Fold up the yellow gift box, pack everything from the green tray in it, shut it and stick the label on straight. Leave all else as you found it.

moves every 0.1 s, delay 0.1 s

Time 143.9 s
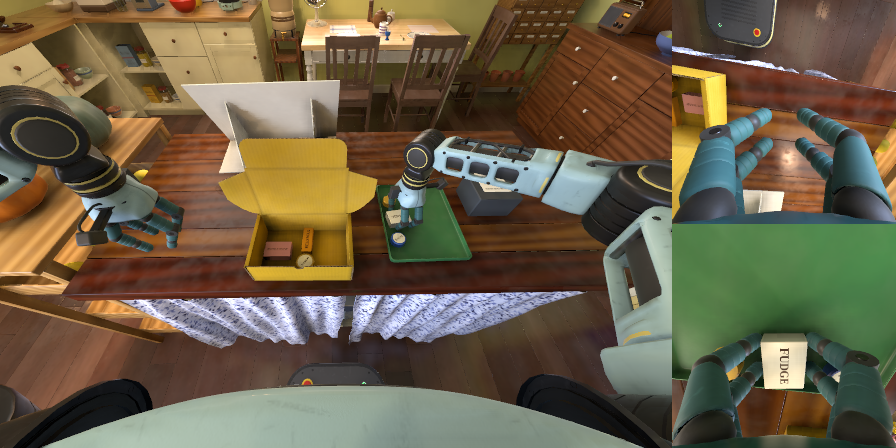C553 R549624348501600500518500402042t518471631i519530631m481529632r481470631e598551293 L419588308498600500401498483025t519521631i519479631m481479631r481521631e375551249 E499554

Rt500503499i500495499m500495499r500505499
Rt500508498i500487497m500487497r500512497
Rt500514496i500480494m500479493r500519494
Ri500479494m500478493r500520494
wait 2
R501488499
R501475499
R500457498e502480498
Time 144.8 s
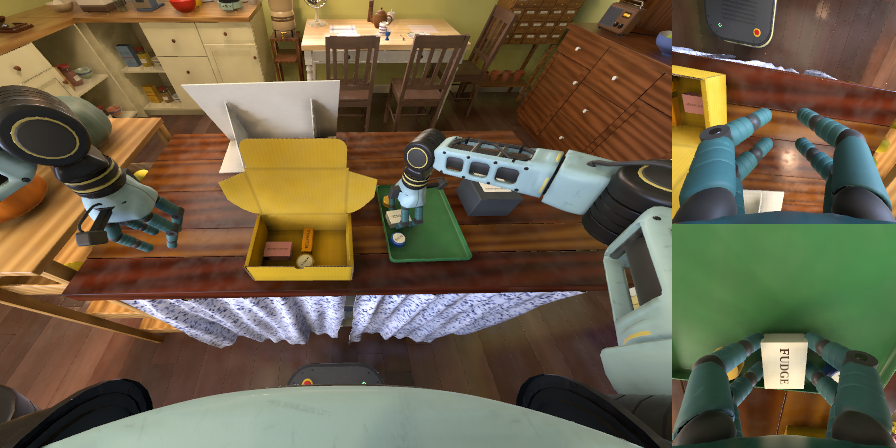C553 R549623348501600500518500402039t519473630i519528631m481528631r481472631e598551293 L419588308498600500401498483025t519521631i519479631m481479631r481521631e375551249 E499554

R500445495 Le499500501
R498442482500501500500
R496448465500502500500
R489466444499504500500
R479481431499505500500
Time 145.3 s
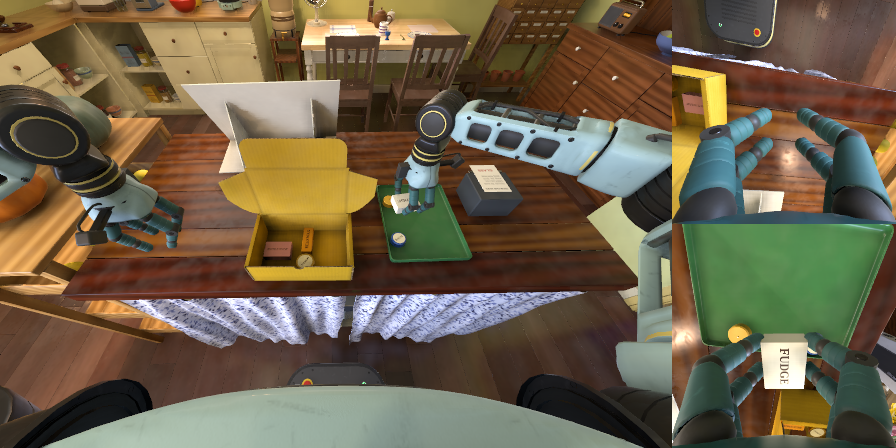C553 R548602343501600501517501401039t519473630i519528631m481528631r481472631e602541289 L419588308498600500401498483025t519521631i519479631m481479631r481521631e375550249 E499554

R462494434499507500500
R444499448499507500500
R429503472498507500500e455495532
R419505491498507500500e437495538
R414506503499507501500e425497536
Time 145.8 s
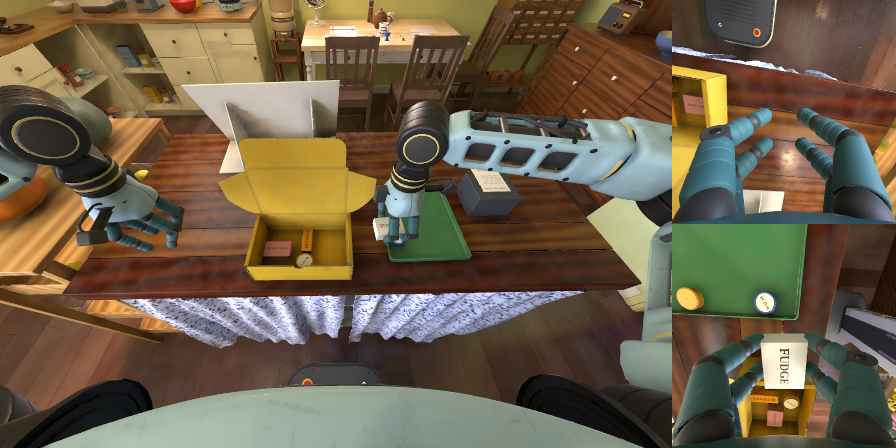C553 R529598320502600501508501400039t519473630i519528631m481528631r481472631e599538292 L418588309498600500401498483025t519521631i519479631m481479631r481521631e375550249 E499554

R418506506500506501500
R442504504
hold
hold
hold
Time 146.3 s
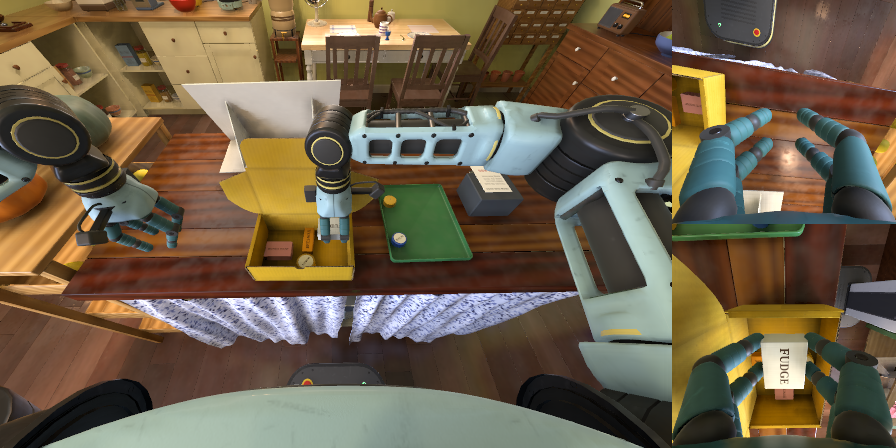C553 R501600322502600499500499400039t519473630i519528631m481528631r481472631e574538302 L419588308498600500401498483025t519521631i519479631m481479631r481521631e376550249 E499554

R501500499
R500502499
R499516499
R500532499
R501546499
